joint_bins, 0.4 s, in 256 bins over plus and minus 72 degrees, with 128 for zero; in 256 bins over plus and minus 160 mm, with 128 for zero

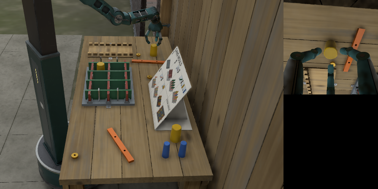R joints 6 42 52 27 -63 136, 655 -17 104, 0 0 -100, -84 -54 0, 58, tips 0 -37 153, 32 19 152, -32 19 152. Torso joints 748. Base. Camera -591 -1558 1054, 49 65 -58, 82 -58 5

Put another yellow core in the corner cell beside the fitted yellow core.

128 129 116 131 137 123 101 128 128 128 128 128 128 128 128 128 128 128 128 128
